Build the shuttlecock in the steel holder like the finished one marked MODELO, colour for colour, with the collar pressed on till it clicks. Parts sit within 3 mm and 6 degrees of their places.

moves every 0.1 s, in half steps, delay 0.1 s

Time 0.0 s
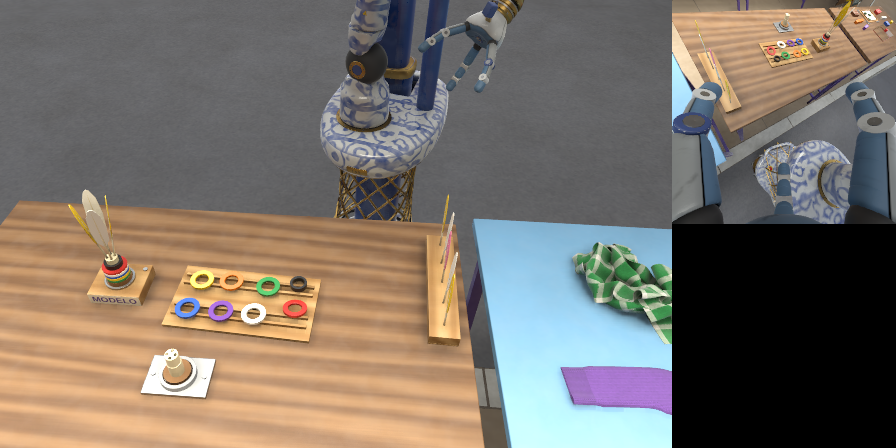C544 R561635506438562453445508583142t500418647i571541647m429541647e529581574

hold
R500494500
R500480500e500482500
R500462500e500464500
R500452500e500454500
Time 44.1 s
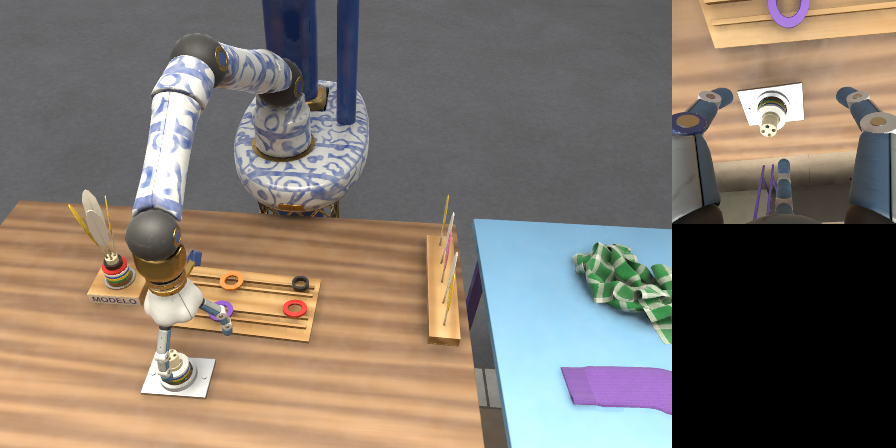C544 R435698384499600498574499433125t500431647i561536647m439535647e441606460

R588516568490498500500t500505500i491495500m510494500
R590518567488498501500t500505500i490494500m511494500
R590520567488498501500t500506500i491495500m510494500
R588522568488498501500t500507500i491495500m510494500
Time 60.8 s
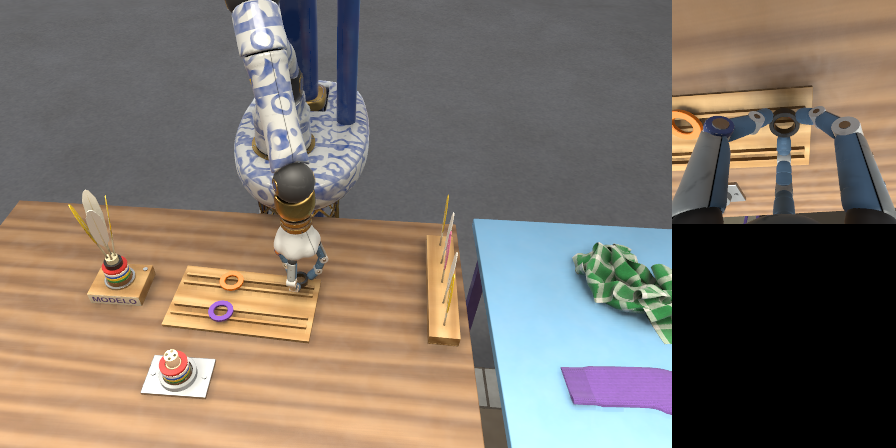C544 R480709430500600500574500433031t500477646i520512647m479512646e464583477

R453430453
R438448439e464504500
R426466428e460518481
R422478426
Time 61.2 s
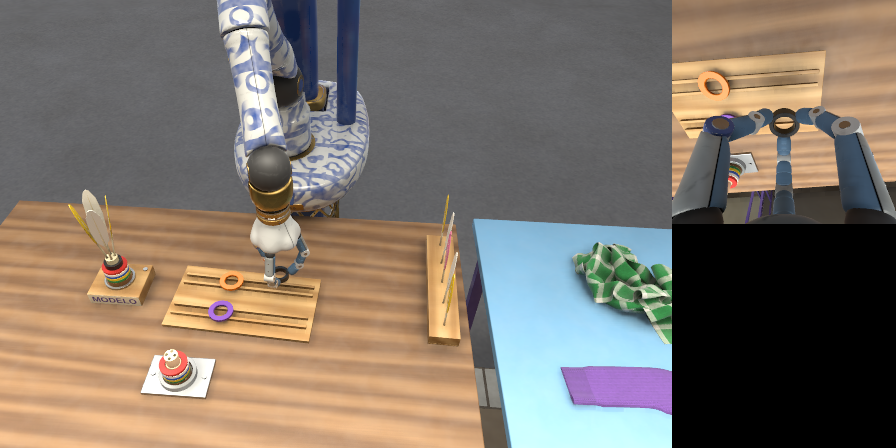C544 R470696420500600500574500433031t500477646i520512647m479512646e459580482

R422488426
R421496424
R418500424
R421500424
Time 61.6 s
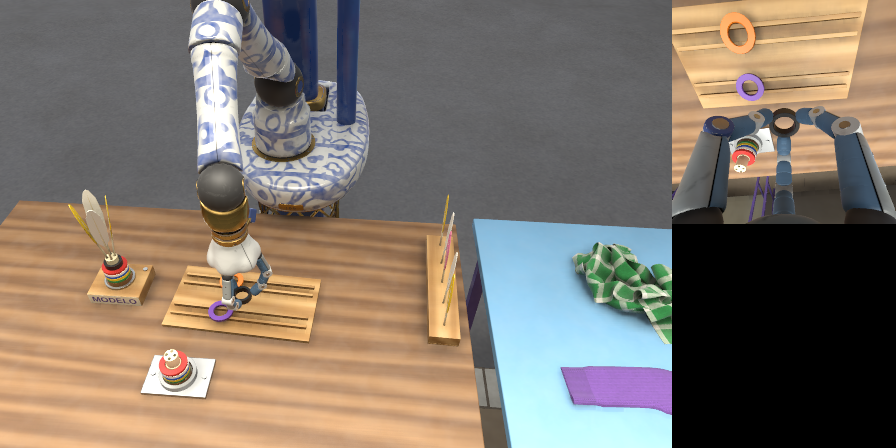C544 R453694404501600500574500433031t500477646i520512647m479512646e451587475

R421500424
R423500423
R425502426
R431506434
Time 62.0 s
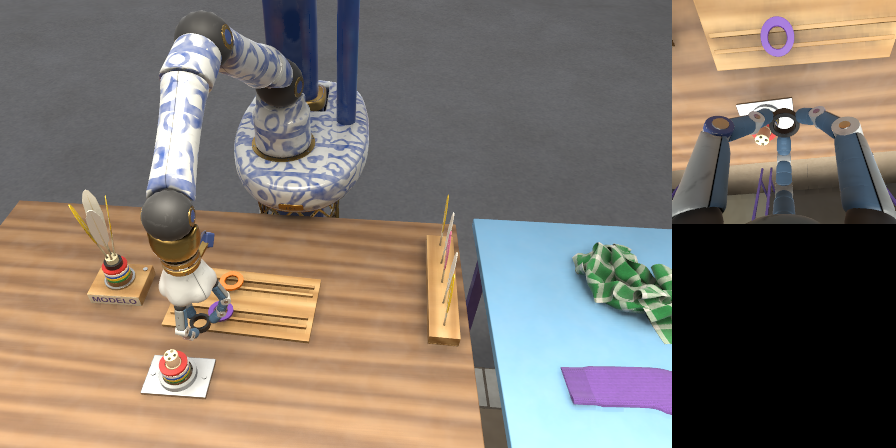C544 R437694388501600501574500433031t500477646i520512647m479512646e444598465

R446512450
R466516466
R482514481
R494510492
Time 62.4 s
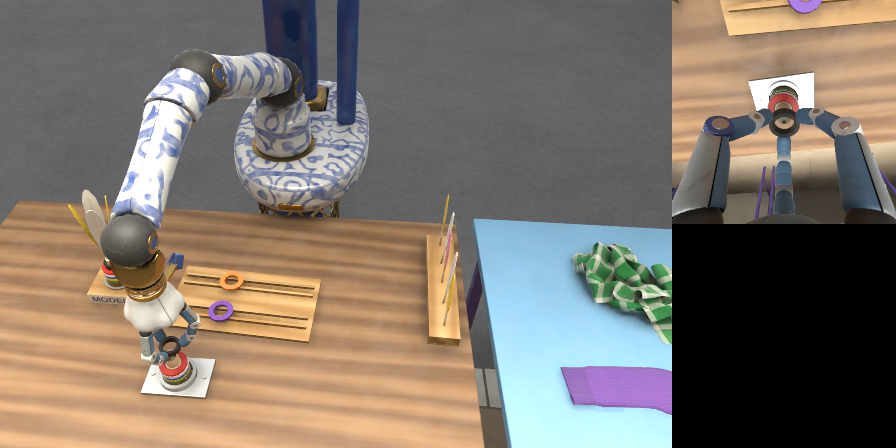C544 R427696379500600500574500433031t500477646i520512647m479512646e440612457

R499506498
hold
hold
R500498500
hold
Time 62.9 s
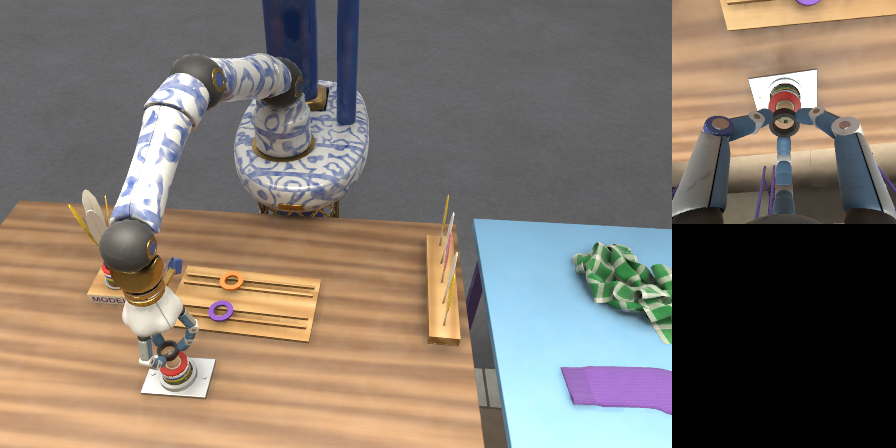C544 R426698378500600500574500433031t500477646i520512647m479512646e440613456

hold
R501508502
R501516502
R501522502
R500520500
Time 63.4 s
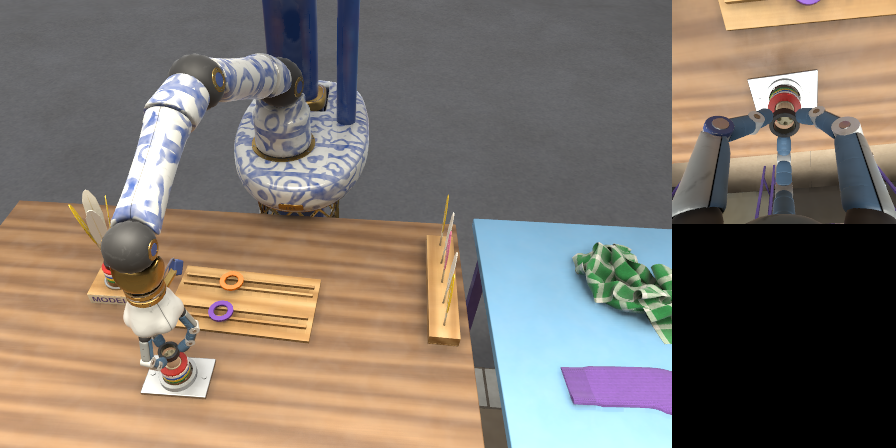C544 R426699379500600500574500433031t500477646i520512647m479512646e440613456

R500522500
R500522500
R500518500
R500510500
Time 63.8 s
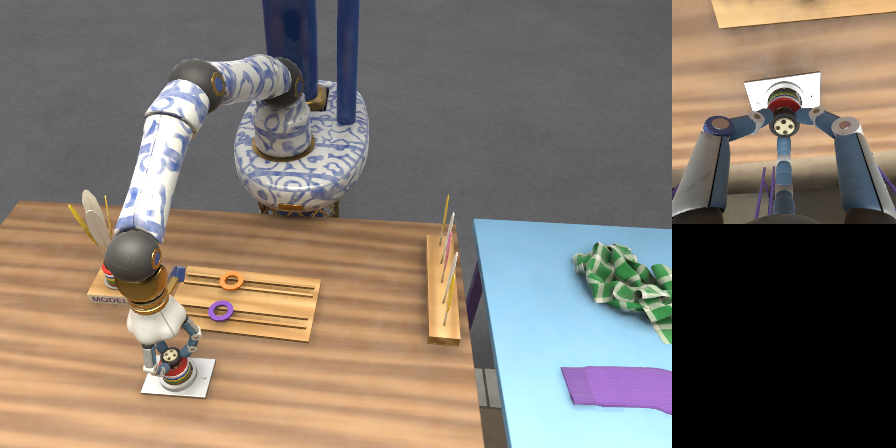C544 R427704379500600500574500433031t500477646i520512647m479512646e439615455

R500504500
Rt500504499i494495497
hold
hold
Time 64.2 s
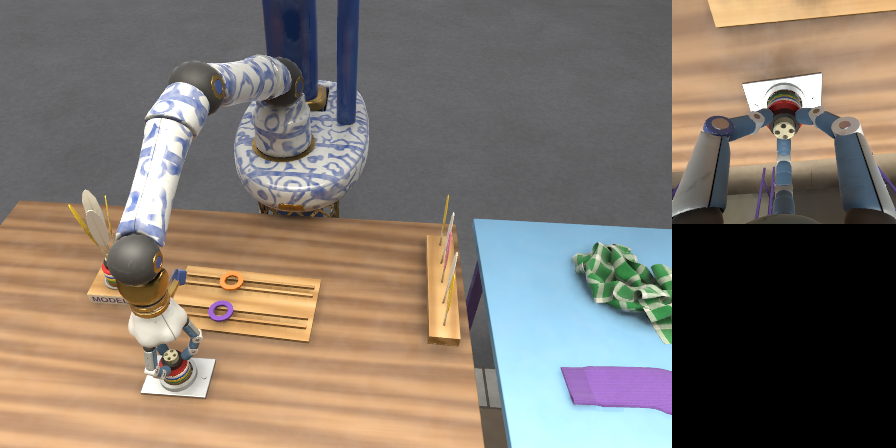C544 R427705379500600500574500433031t500477646i520512646m479512646e439616455

Rt500502499i497498499m503499499
Rt500501500i500501500m500501500
Rt500499500i501501500m499501500
Rt500499500i501501500m498501500
Rt500498500i502501500m498501500
Rt500497500i502502500m498501500
hold
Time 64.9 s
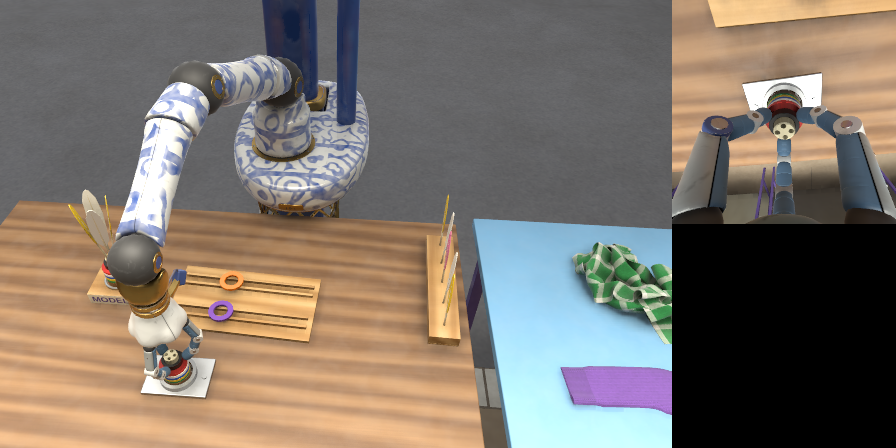C544 R427705379500600500574500433035t500475647i522513646m478513646e439616455

Rt500498500
Ri501500500m499500500
Rt500499500i501500500
R500498500
R499494498m499501500
R499492498
hold
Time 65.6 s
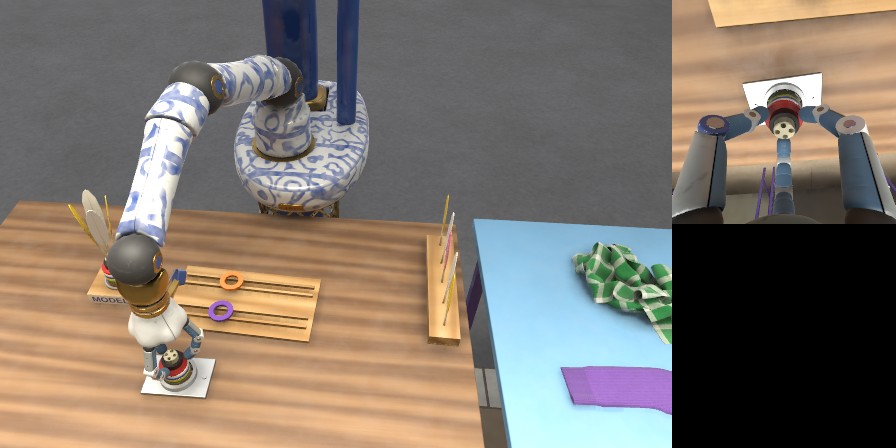C544 R426705378500600500574500433041t500472647i524514647m476514646e439616455

hold
R498500501
hold
hold
Rt500503500i498499500m502499500
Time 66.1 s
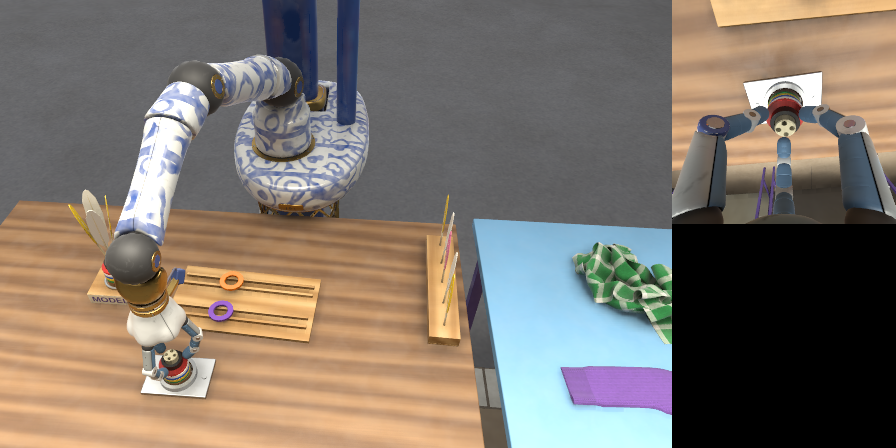C544 R426704378500600500574500433041t500472647i525514647m475514646e439616455

Rt500505500i496497500m504498500
Rt500505500
Rt500505500i496497500m504498500
Rt500503500i499500500m504498500
Rt500500499
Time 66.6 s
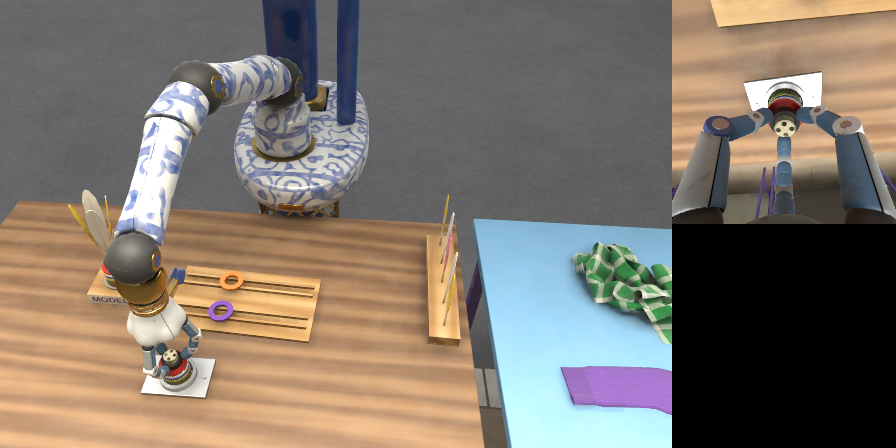C544 R426704378500600500574500433033t500476647i522512647m479513646e439616455

Rt500509496i488493495m509494496
Rt500525487i469482480m528483482
Rt500533480i460477468m537478470
R500504500
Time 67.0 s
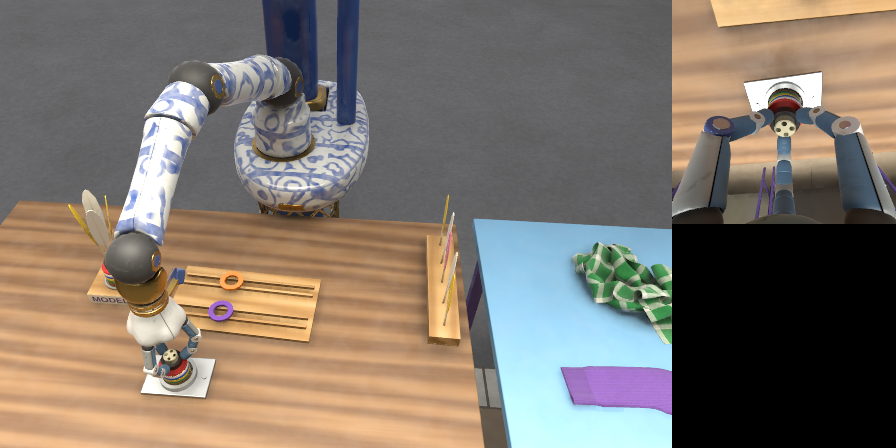C544 R426704378500600500574500433029t500478646i520512646m481511646e439616455

R500512500t500529481i462479468m535481470
R499520498t500532477i460478463m538479464
R499524498t500535474i457476457m541477458
R499530498t500536472i456476454m542476455
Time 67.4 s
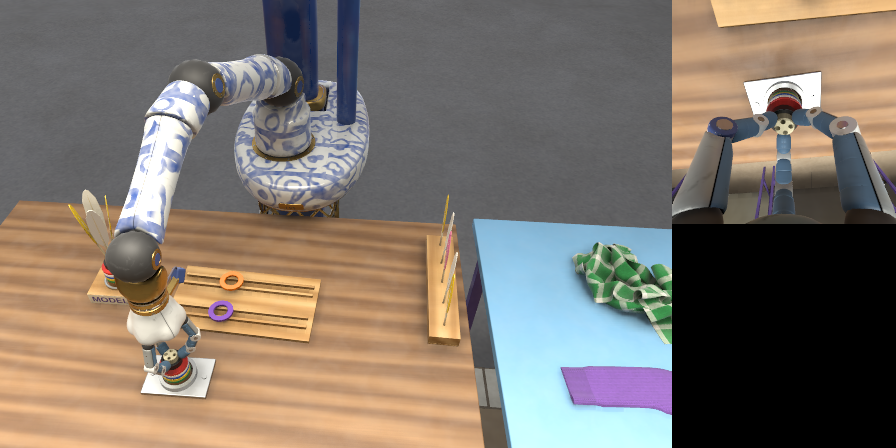C544 R426704378500600499574499433021t500483644i518509645m484509644e439616455

R499532498
R499536498
R499540498
hold
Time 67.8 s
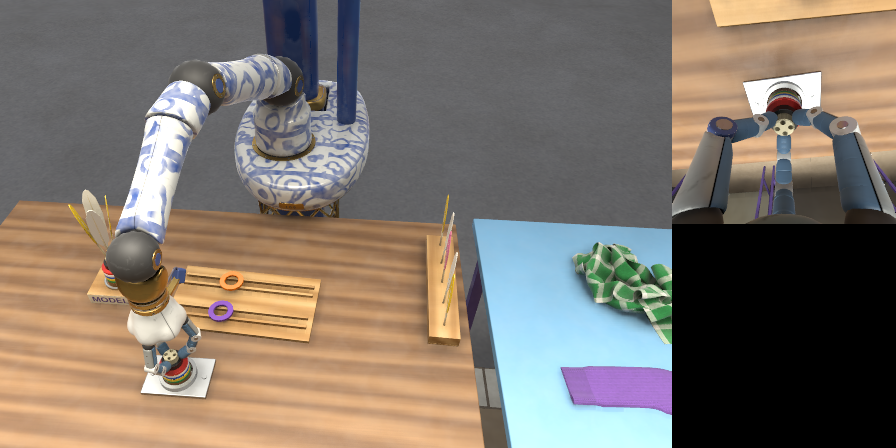C544 R426704378500600499574499433021t500483644i518509645m484509644e439616455

hold
R499530498t500533476i458477460m539477461
R499518498t500517490i474486482m524486483
R499510498t500494501i499500499m499500499
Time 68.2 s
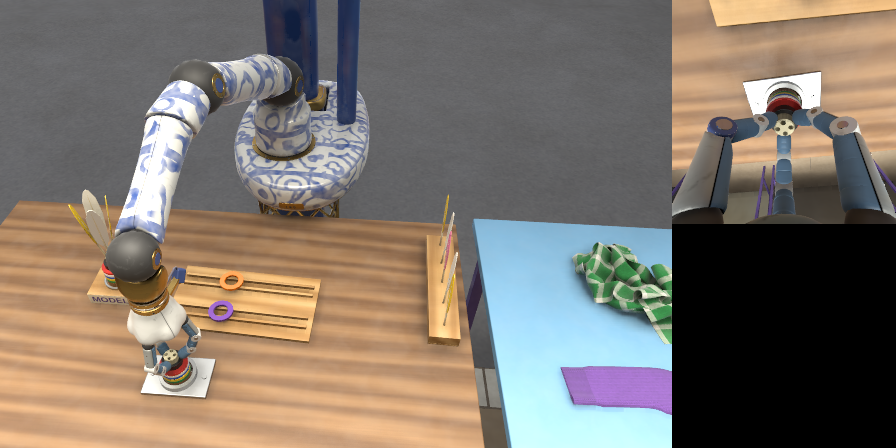C544 R426704378500600499574499433021t500483644i518509645m484509644e439616455

R497504500t500486503i509506502m489506502
R497502500t500484503i511508502m487508502
R498500501t500483504i512509503m487508503
R501486502t500494501m495503501
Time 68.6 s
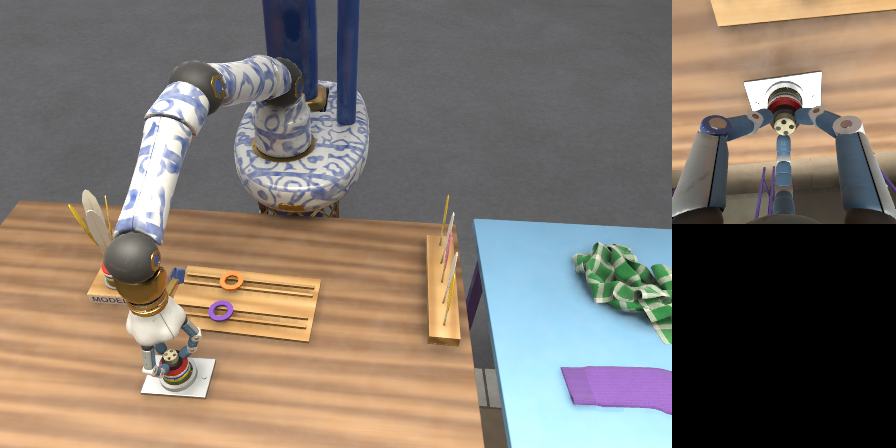C544 R426704378500600500574500433043t500470646i525514646m475514646e439616455

R501468502t500501500i501501500
R500462500i498499500m501499500
R500464500
R500478500m501500500
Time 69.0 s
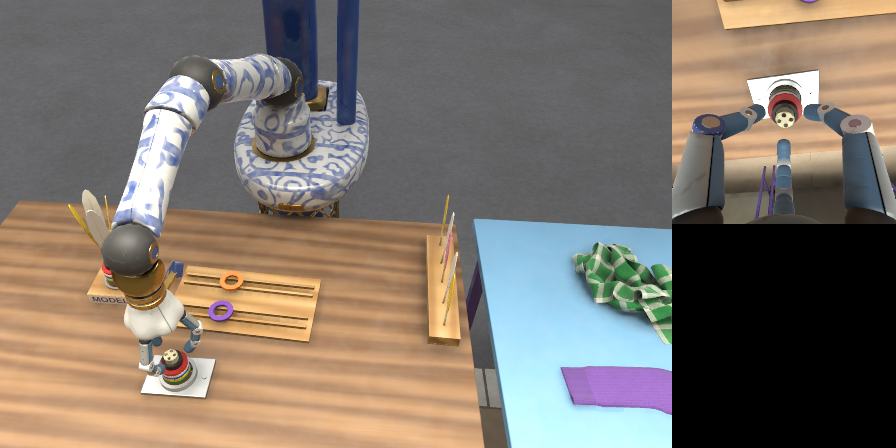C544 R426699378500600500574500433049t500468647i529517647m472516647e440614456

Ri499499500
hold
R500500500
R500496500t500503500i497498500m502499500
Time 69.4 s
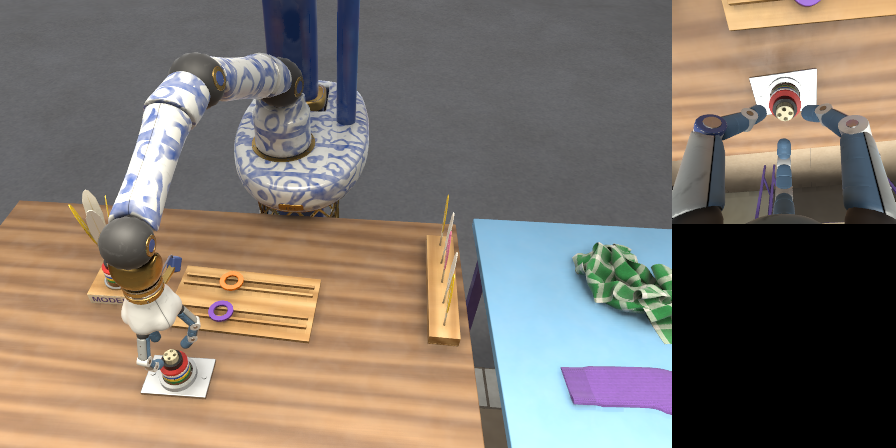C544 R426696378500600500574500433047t500469647i527516647m473516646e440613456

R500478500500502500500t500509500i492495500m507496500
R503456500t500512500i489494500m510494500
R512428506497506500500t500511500i493496500m510494500
R525410509496512501500t500506500i495497500m504497500
